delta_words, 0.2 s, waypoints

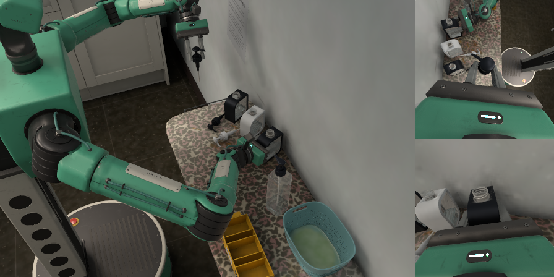R 160 1084 1017, 75 20 63, 64 0 -76, 50. L -91 853 1219, 12 76 -64, -98 -1 -20, 31. Base. Camera 1882, -4 72 69, 100 6 0

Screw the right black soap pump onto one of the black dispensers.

R left 1 tipaway 0 close 10 L right 0 close 31 B500500500
